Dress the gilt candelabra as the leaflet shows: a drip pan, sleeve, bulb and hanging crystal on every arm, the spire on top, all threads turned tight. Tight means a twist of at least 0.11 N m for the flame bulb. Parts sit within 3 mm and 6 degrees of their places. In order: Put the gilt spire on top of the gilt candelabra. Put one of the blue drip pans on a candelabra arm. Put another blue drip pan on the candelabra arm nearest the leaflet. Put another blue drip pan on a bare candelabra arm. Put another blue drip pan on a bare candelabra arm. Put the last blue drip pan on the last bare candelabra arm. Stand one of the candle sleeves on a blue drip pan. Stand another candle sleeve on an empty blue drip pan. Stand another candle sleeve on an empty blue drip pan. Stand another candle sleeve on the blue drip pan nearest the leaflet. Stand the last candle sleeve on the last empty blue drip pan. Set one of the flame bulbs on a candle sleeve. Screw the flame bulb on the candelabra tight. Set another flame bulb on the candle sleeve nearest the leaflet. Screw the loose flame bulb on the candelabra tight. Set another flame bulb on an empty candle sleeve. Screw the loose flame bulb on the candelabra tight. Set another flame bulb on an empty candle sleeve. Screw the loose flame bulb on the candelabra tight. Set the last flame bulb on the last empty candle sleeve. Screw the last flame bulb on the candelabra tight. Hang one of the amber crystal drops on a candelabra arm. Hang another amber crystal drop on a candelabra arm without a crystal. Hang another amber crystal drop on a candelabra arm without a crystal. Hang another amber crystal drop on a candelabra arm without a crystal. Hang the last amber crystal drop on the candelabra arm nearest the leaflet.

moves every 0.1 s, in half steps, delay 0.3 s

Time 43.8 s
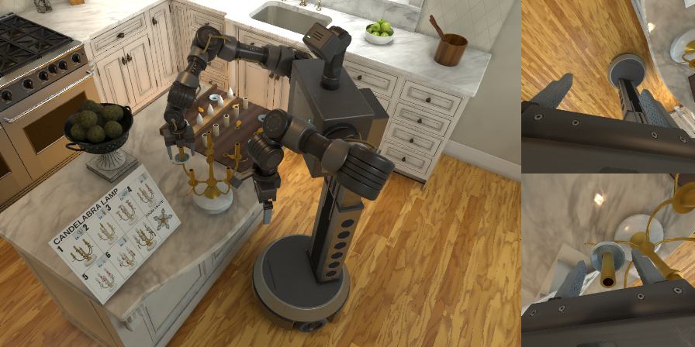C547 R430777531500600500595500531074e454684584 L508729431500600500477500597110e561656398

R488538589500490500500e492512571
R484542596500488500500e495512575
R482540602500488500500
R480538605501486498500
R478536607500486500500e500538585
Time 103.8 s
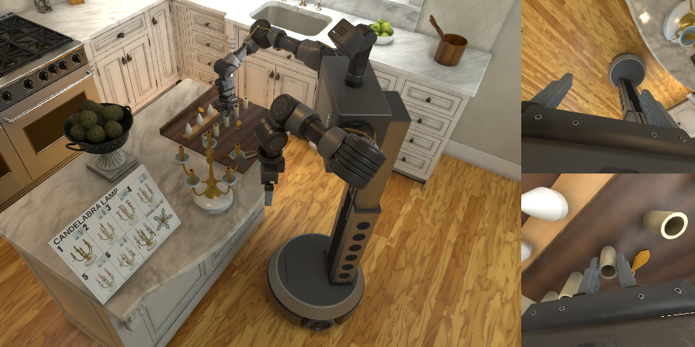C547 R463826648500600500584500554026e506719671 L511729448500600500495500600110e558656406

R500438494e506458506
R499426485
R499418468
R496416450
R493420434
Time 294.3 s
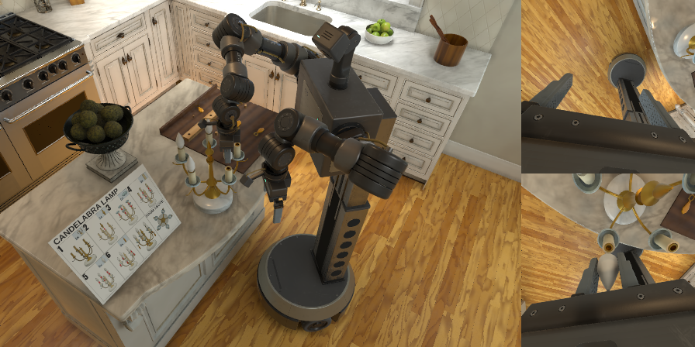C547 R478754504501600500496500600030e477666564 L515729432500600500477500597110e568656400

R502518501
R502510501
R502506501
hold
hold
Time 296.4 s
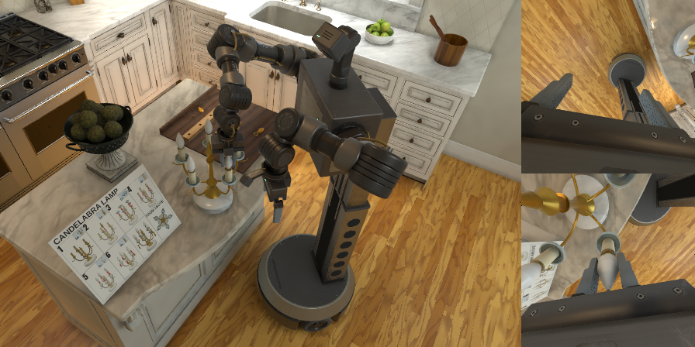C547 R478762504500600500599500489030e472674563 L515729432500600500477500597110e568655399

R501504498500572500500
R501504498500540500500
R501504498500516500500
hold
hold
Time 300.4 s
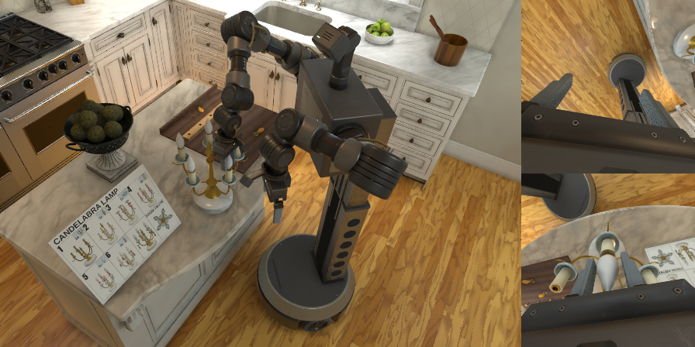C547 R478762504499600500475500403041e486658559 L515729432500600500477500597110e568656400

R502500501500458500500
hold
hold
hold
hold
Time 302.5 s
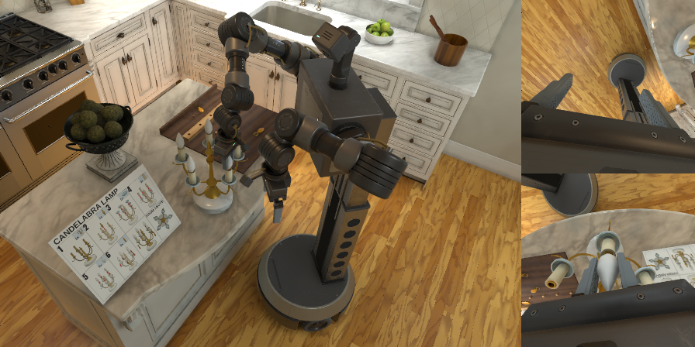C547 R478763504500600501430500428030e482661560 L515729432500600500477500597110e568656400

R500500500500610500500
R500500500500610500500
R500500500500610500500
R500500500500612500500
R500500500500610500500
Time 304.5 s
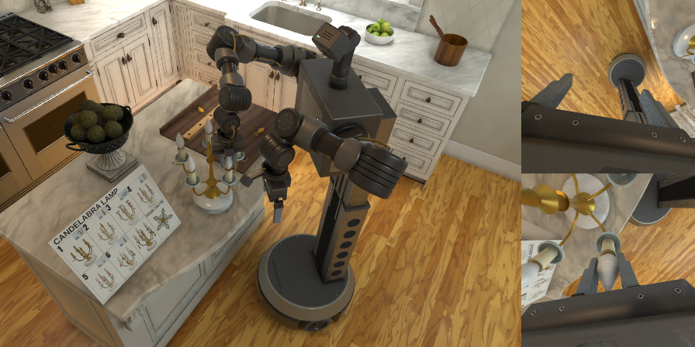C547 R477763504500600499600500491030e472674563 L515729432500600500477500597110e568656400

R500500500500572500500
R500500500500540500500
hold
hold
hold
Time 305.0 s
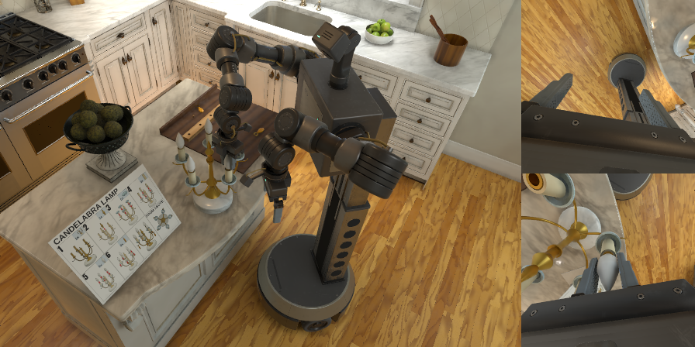C547 R477763504500600500575500434030e472675563 L515729432500600500477500597110e568656400

R500500500500500500511
hold
hold
hold
R500500500500486500500
R502500501500460500500
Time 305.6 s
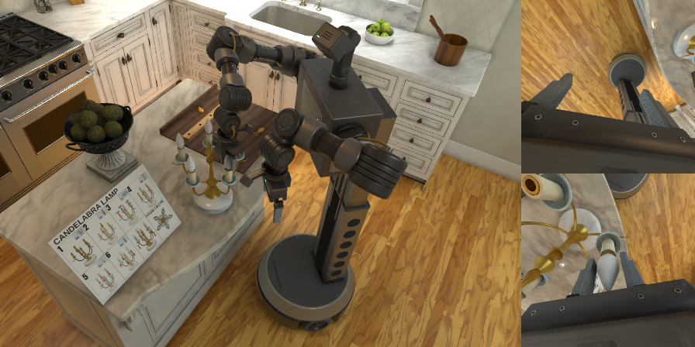C547 R477763504500600500575500434041e472675563 L515729432500600500477500597110e568656400

R502500501500432500500e511482500
R500498500500408500500
R500498500500394500500
R500500500500390500500e514476496
R500500500500390500500
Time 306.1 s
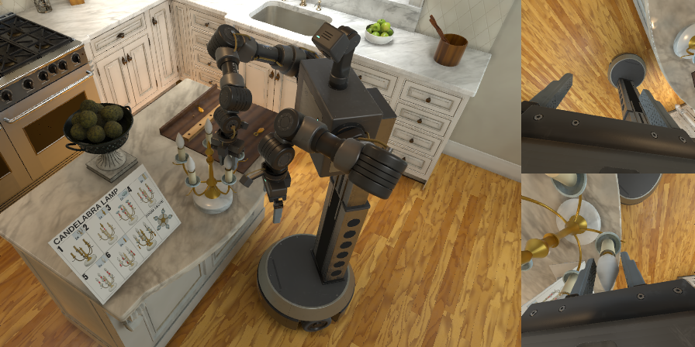C547 R478763504500600500599500483041e473672563 L515729432500600500477500597110e568656400

R500500500500390500500
R502500501500390500500
R500498500500390500500e520474496
R499498502500390500500
R501500503500388500500
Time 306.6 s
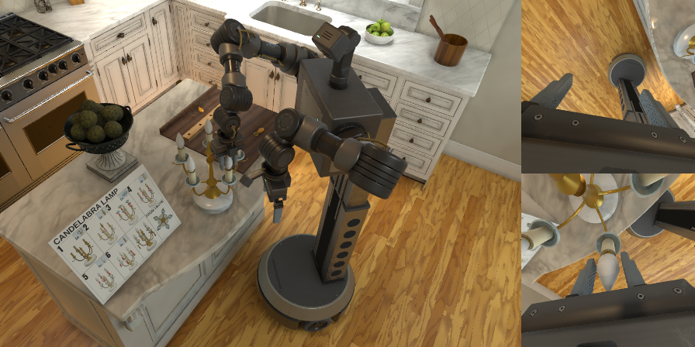C547 R478763504501600500574500567041e477667562 L515729432500600500477500597110e568655399

R502500501500390500500e520478492
R500500500500392500500
R500500500500390500500
R500500500500390500500
R499498502500390500500e511490498
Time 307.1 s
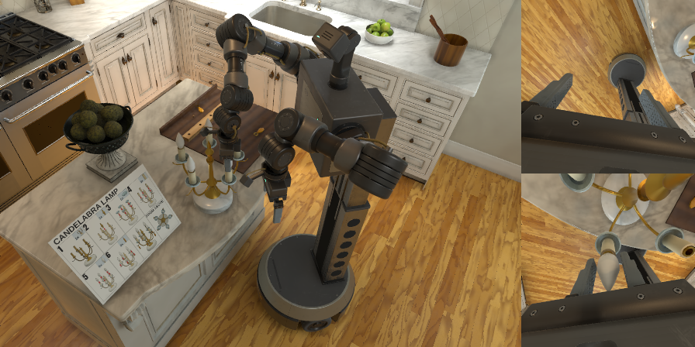C547 R478763504500600501473499596041e482661560 L515729432500600500477500597110e568655400

R499498502500392500500e504496501
R499500502500390500500e499500502
R500500500500388500500e500500500
R500500500501388498500e500500500
R500500500501388498500e501498498
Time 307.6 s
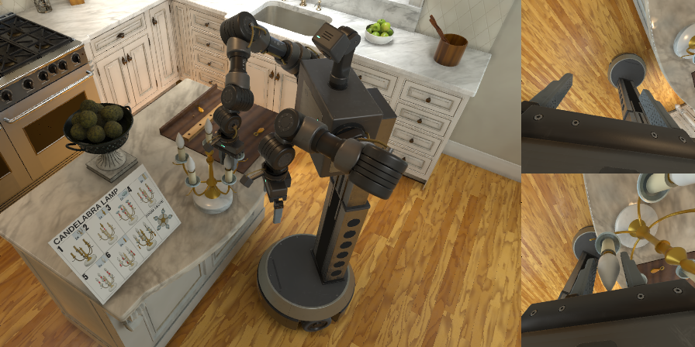C547 R478763504500600501404499528041e485659559 L515729432500600500477500597110e568656400

R500500500500390500500e500498500
R500500500500390500500e497502503
R500500500500390500500
R500500500500390500500e499500502
R499500502500390500500
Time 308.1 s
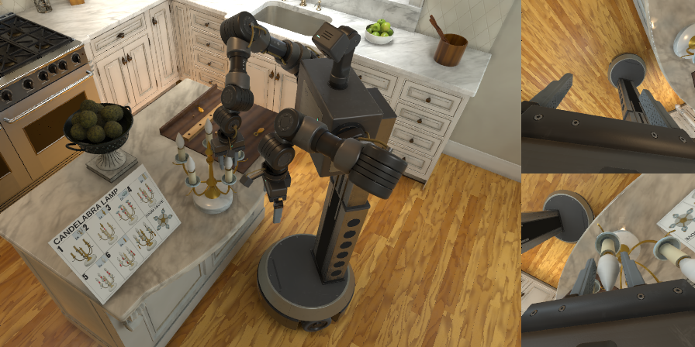C547 R478763504500600501419500441041e485659559 L515729432500600500477500597110e568656399

R499500502500390500500
R500498500500398500500
R500498500500418500500
R502500501500444500500
R500500500500474500500
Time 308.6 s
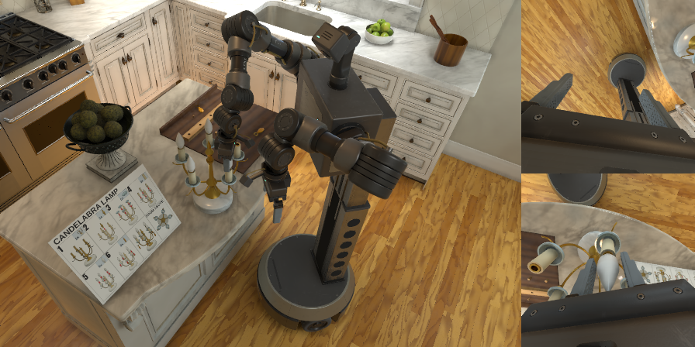C547 R477763504499600500505500400041e487657558 L515729432500600500477500597110e568656400

R500500500
hold
hold
R500500500500500500484
hold
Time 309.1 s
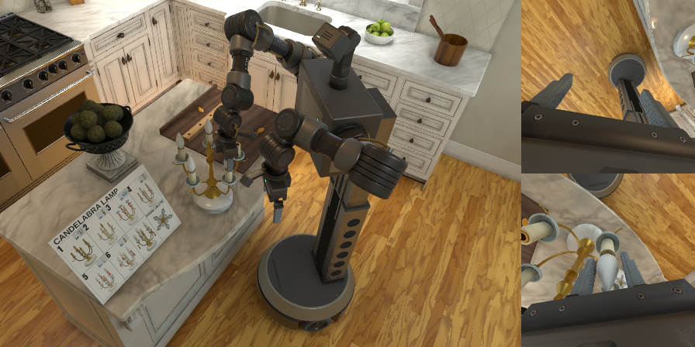C547 R478763504500600499530500404041e489656557 L515729432500600500477500597110e568656400

hold
R500498500500500500500
R500498500500504500500
R500500500500528500500
R500500500500554500500
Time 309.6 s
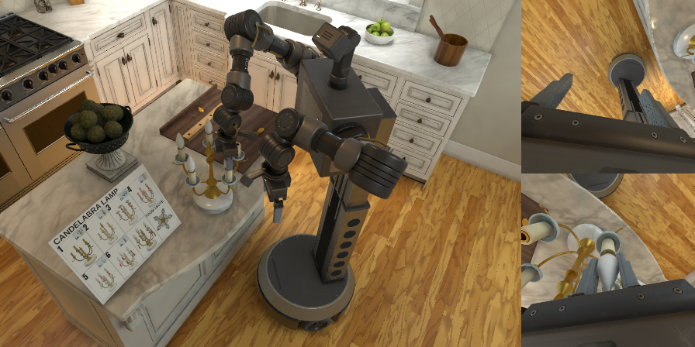C547 R477763504500600500529500404030e489656557 L515729432500600500477500597110e568656400

R500500500500580500500
R500500500500600500500
R500500500500610500500
R500500500500610500500
R500500500500610500500
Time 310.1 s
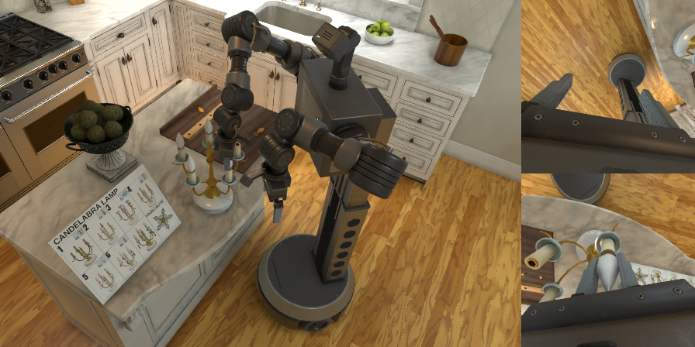C547 R477763504499600500475500403030e485659559 L515729432500600500477500597110e568656400

R500500500500610500500
R501500498500612500500
R501500498500610500500
R501500498500608500500e485518505
R501500498500608500500
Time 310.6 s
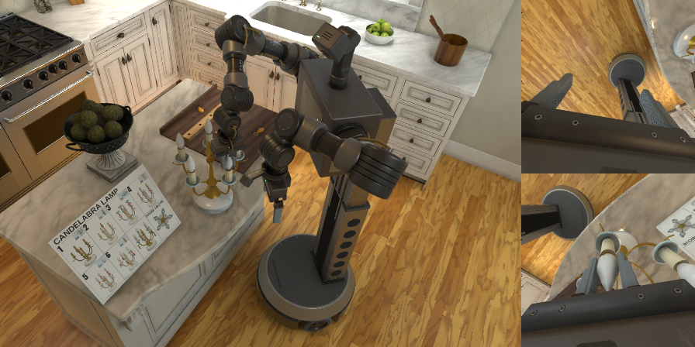C547 R477763504500600501402500480030e479665561 L515729432500600500477500597110e568656400

R501500498499610502500
R501500498499610502500
R501500498498610499500
R501500498500610500500e485520505
R500500500500610500500
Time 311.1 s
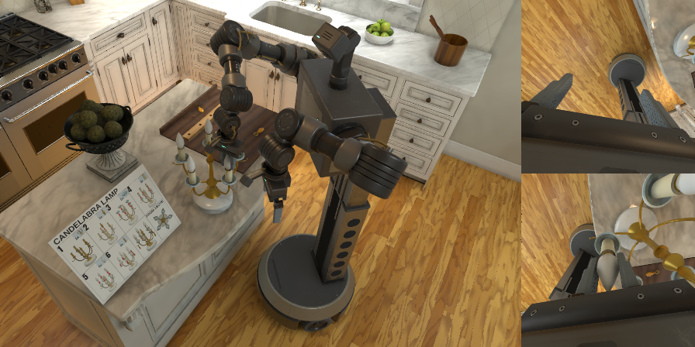C547 R478763504501600501431500572030e475671562 L515729432500600500477500597110e568656400

R500500500499610502500
R500500500500610500500e499502502
R500500500500610500500
R500500500500610500500e502496501
R500500500500610500500e502494501
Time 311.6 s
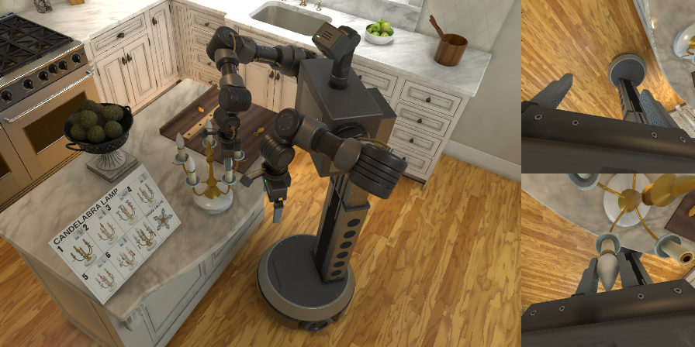C547 R478763504501600500524500597030e472675563 L515729432500600500477500597110e568656400

R500500500500610500500
R500500500500610500500e500498500
R500500500500610500500
R500500500499612502500e503498499
R500500500500610500500e503496499
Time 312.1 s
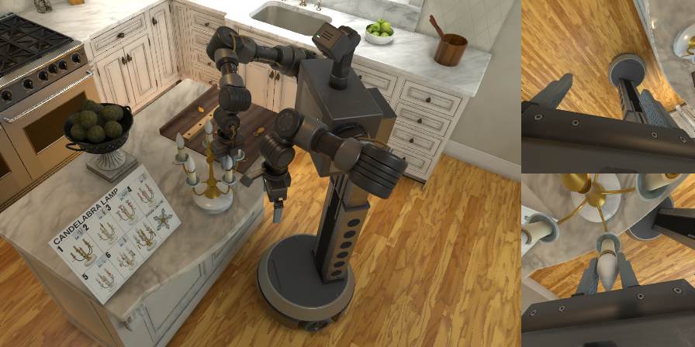C547 R478763504501600500591500542030e472675563 L515729432500600500477500597110e568656400

R500500500500606500500
R500500500500592500500
R500500500500572500500e500504500
R500500500500540500500
R500500500500514500500
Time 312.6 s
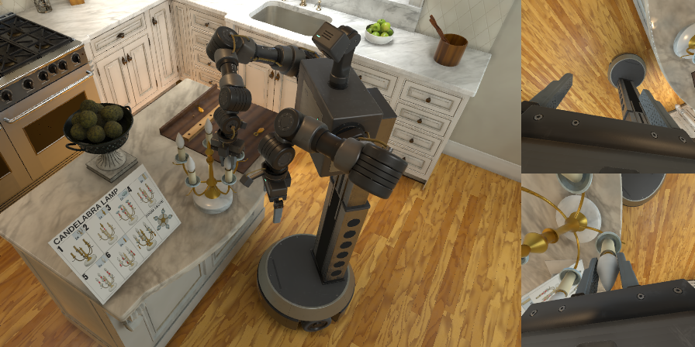C547 R477764504500600500586500449030e471677563 L515729432500600500477500597110e568655399

hold
hold
R500500500500500500511
hold
hold
hold
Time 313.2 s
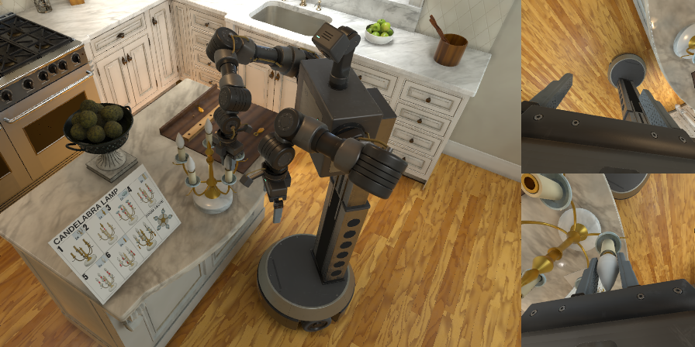C547 R477764504500600500575500434030e471676563 L515729432500600500477500597110e568656400

R502500501500486500500
R502500501500460500500
R500498500500430500500e509482499
R500498500500406500500
R500498500500392500500
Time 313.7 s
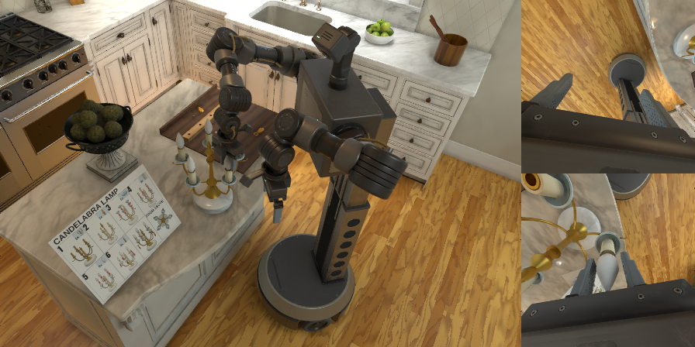C547 R478764504500600500583500445041e471676563 L515729432500600500477500597110e568656400

R502500501500388500500e514476496
R499500502500388500500
R500500500500388500500
R500500500500388500500e518476496
R502500501500388500500
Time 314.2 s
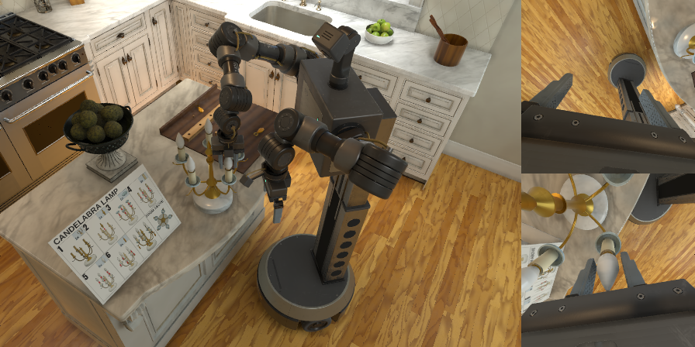C547 R478764504500600500593500536041e475670562 L515729432500600500477500597110e568655399

R499498502500386500500
R499498502500388500500
R500500500500388500500e522476493
R500500500500388500500
R500498500500386500500
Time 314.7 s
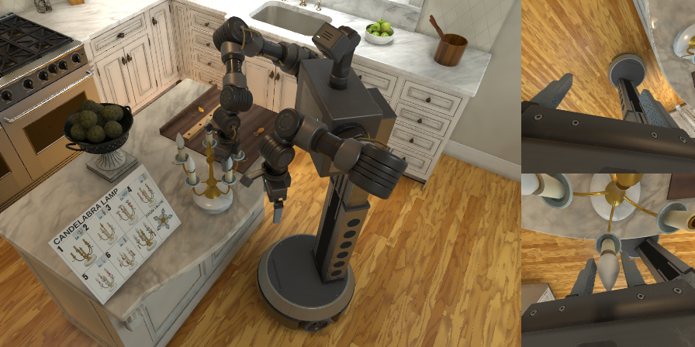C547 R478763504501600500508500600041e479664561 L515729432500600500477500597110e568656400

R502500501500386500500
R502500501500388500500e510490497
R499500502498388499500
R497500501498388499500e502498501
R497500501500388500500e498502499
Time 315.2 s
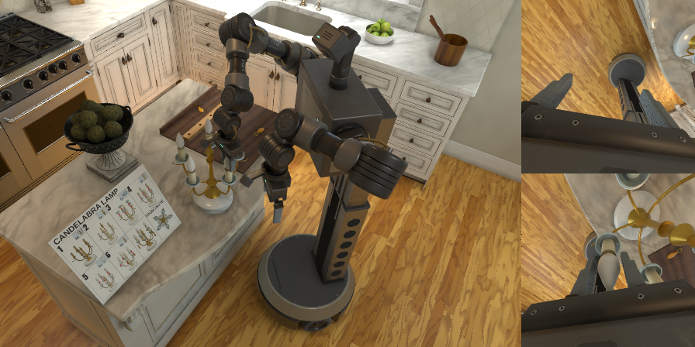C547 R478764504500600501418500557041e484660559 L515729432500600500477500597110e568656400

R500500500500388500500e498502499
R500500500500388500500e500500500
R500500500500388500500e503500499
R500498500500386500500e503498499
R502498501500386500500e500498500
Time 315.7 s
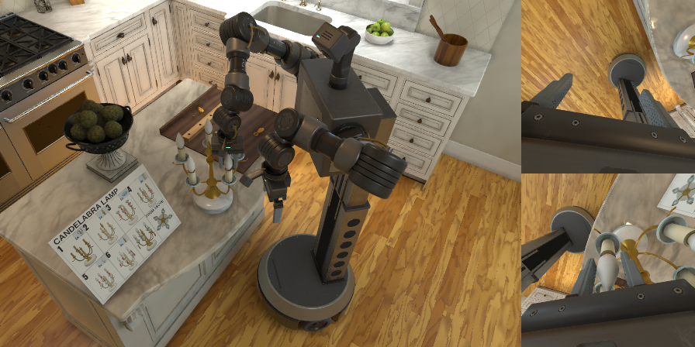C547 R477764504500600500408500460041e485659559 L515729432500600500477500597110e568656400

R501500503500388500500e500500500
R499500502500398500500e497502501
R499500502500416500500
R500500500500444500500
R500500500502474501500
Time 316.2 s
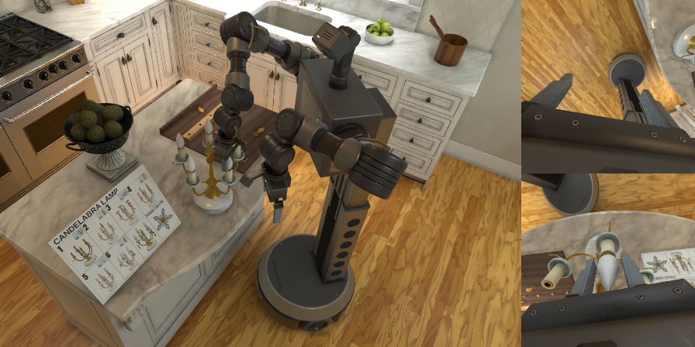C547 R478764504500600500475500403041e485659559 L515729432500600500477500597110e568656400

hold
R500500500500500500500
hold
hold
hold
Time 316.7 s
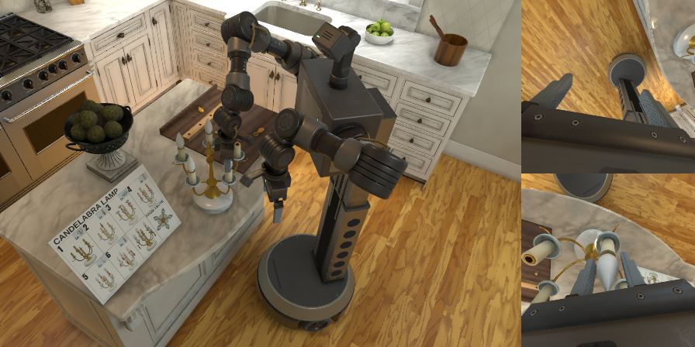C547 R478764504499600500501500400041e486658558 L515729432500600500477500597110e568656400

hold
hold
hold
R499500502500500500484
hold
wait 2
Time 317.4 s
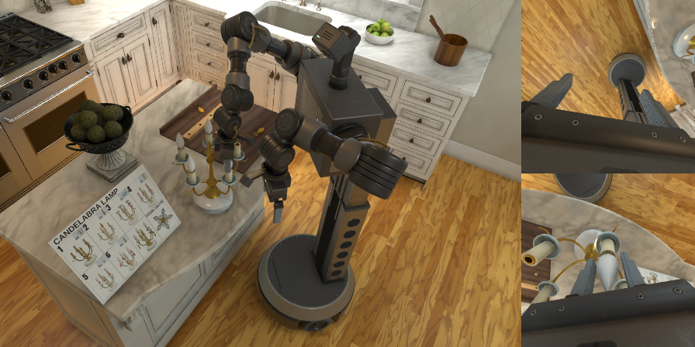C547 R477764504500600500501500400041e486658558 L515729432500600500477500597110e568656400

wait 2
R502500501500514500500
R502500501500540500500
R502500501500570500500
R502500501500594500500
R502500501500606500500
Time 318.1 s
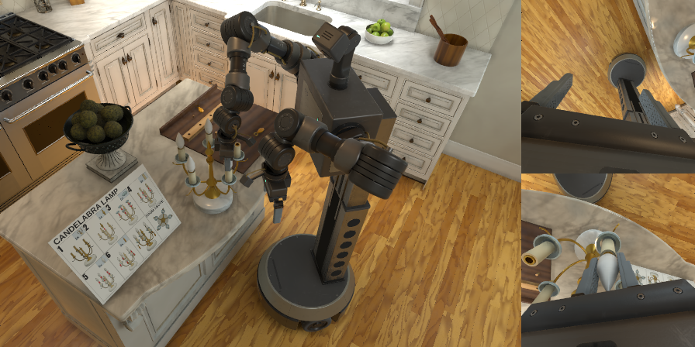C547 R477764504499600500493500400030e485659559 L515729432500600500477500597110e568656400

R500500500500612500500
R500500500500612500500
R500500500499614502500
R500500500499614502500e485518507
R500500500500612500500
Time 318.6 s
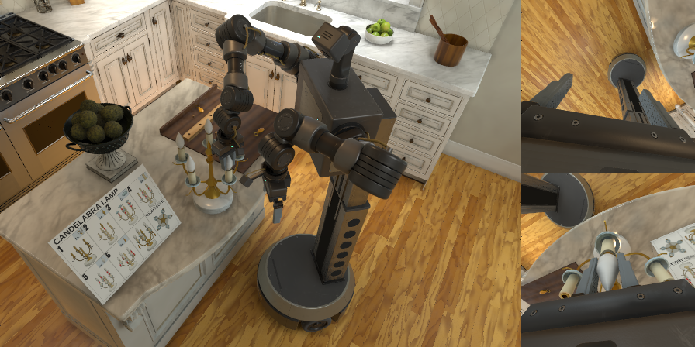C547 R477764504500600501412500452030e479665561 L515729432500600500477500597110e568656400

R500500500500612500500
R500500500499610502500
R500500500499612502500
R500500500499614502500
R500500500500614500500e488518504
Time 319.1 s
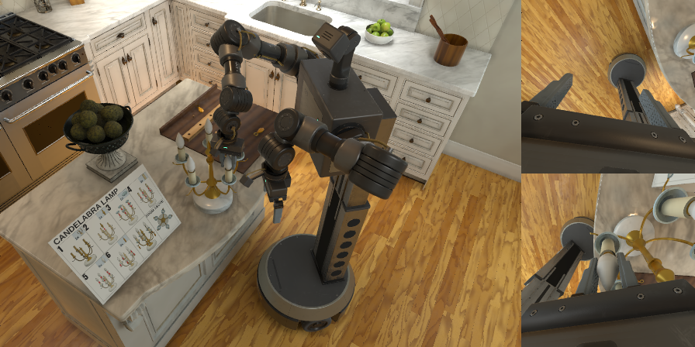C547 R478764504501600501413500550030e475671562 L515729432500600500477500597110e568656400

R500500500500612500500
R500500500500610500500e497504501
R500500500500612500500
R500500500499614502500e499500502
R499500502500612500500e502494501
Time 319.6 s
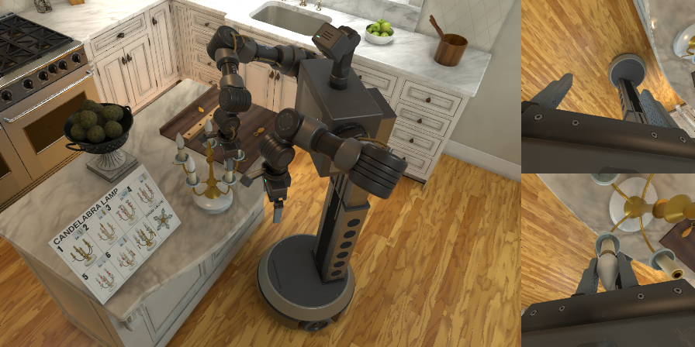C547 R478764504501600500488500599030e472675563 L515729432500600500477500597110e568656400

R499500502500612500500
R499500502500612500500e502496501
R499500502500612500500
R499500502500612500500e503496499
R499500502500612500500e503496499
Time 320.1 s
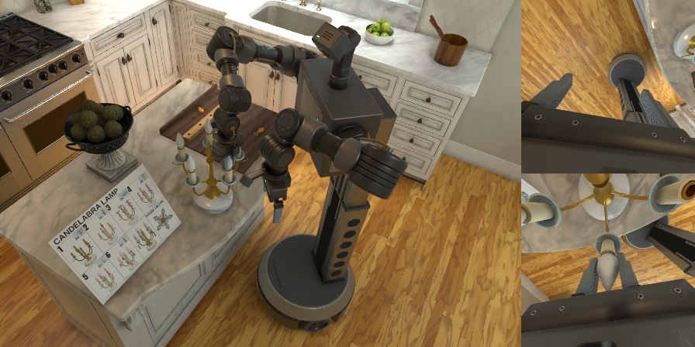C547 R478764504501600500585500553030e471675563 L515729432500600500477500597110e568656400

R499500502500614500500
R499500502500604500500e498504499
R499500502500586500500e504492499
R499500502499558502500
R500500500500530500500
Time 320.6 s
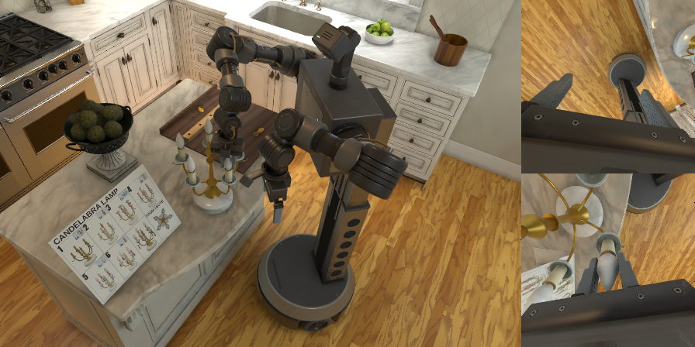C547 R477764504500600500591500458031e471676563 L515729432500600500477500597110e568656400

hold
R498500499500502500500
hold
R498500499500500500516
hold
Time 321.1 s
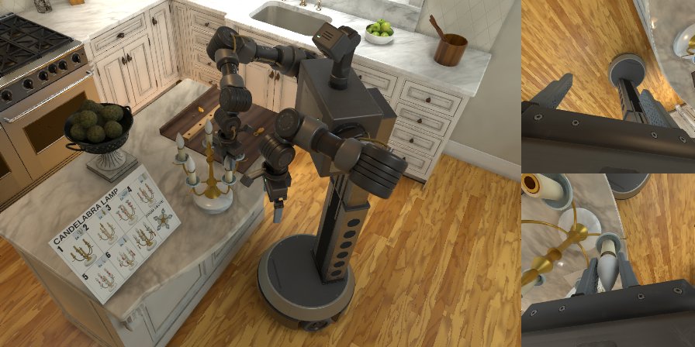C547 R478764504500600500576500435030e472676563 L515729432500600500477500597110e568656400

hold
R500500500
hold
hold
hold
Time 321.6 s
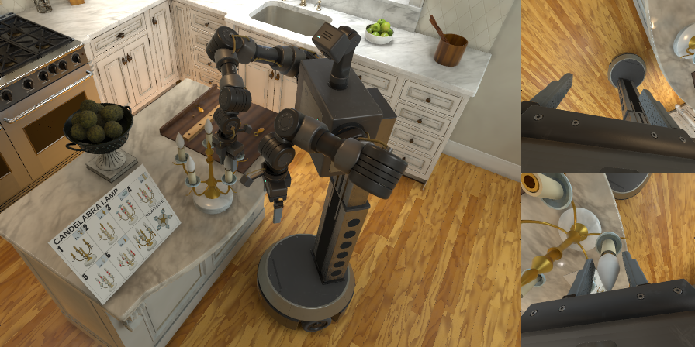C547 R477764504500600500576500435046e472676563 L515729432500600500477500597110e568656400

hold
R500494500
R500486500
R500470500
R501456503
R501442503500496500500
R501432504500490500500e523450514
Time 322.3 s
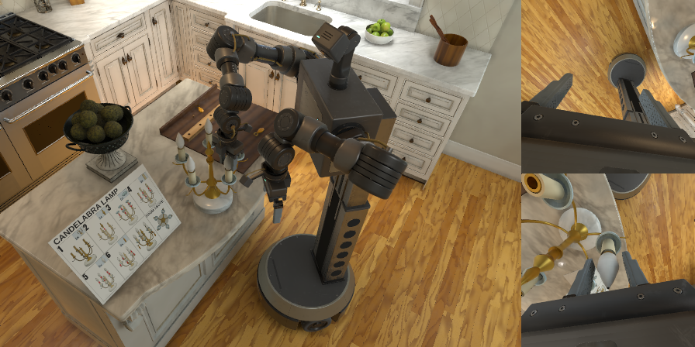C547 R477761504500600500576500435046e472674564 L514729432500600500477500597110e568656400

R500426517500482500500e533432526
R498426535500476500500e532430543
R496440560500472500500e516444563
R493460580500470500500e500464578
R491484594500468500500e490480590
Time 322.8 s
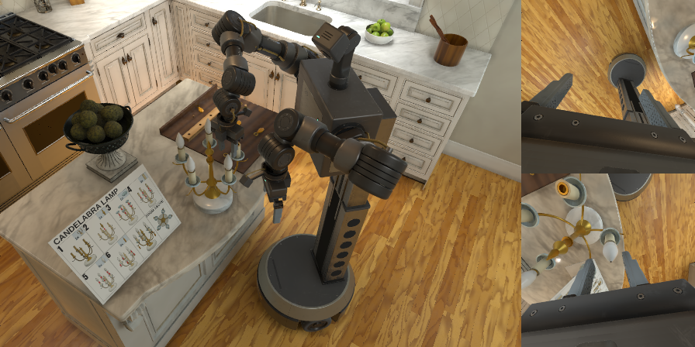C547 R477743508500600499583500445046e479659570 L515729432500600500477500597110e568656400

R489500600501468498503e489490593
R485512605501466498500
R484518607502464501500
R486526607502464501500
R483530609502466501500
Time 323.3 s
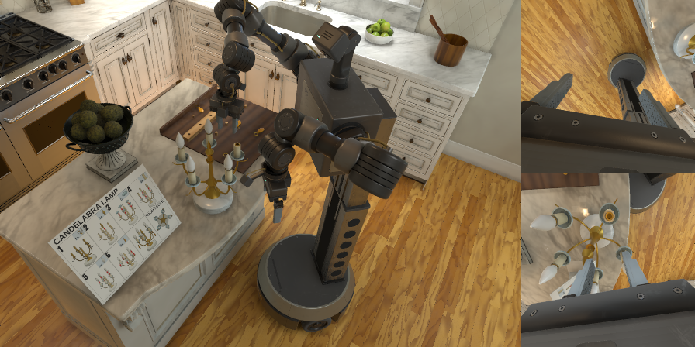C547 R474740535500600499597500475049e477654594 L515729432500600500477500597110e568656399

R483534609501466498500e497522599
R481536608501464498500
R480538607502464501500
R480542607502464501500
R480542605502464501500
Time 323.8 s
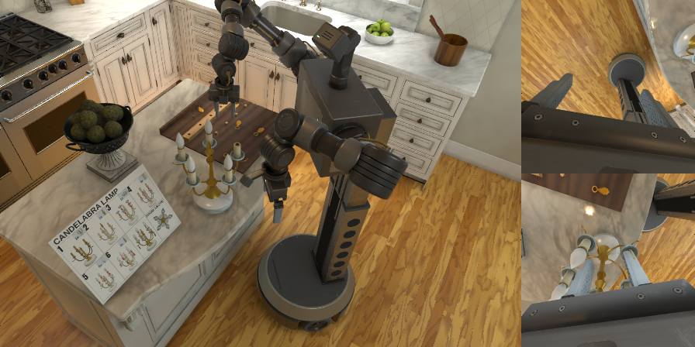C547 R470749563500600499600500508049e475660621 L515729432500600500477500597110e568656399

R480542605500466500500e522540590
R480542605500466500500
R478544605502464501503
R478546605502464501500
R479544603502466501500
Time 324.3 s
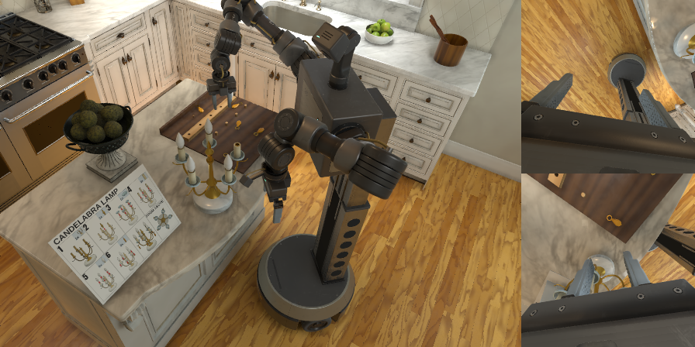C547 R465759588500600499593500536049e479671646 L515729432500600500477500597110e568656399

R481544603502466501500e541548576
R480546605502464501500e544548568
R480546605499464502500e548548563
R483546604499466502500
R485546605502466501500
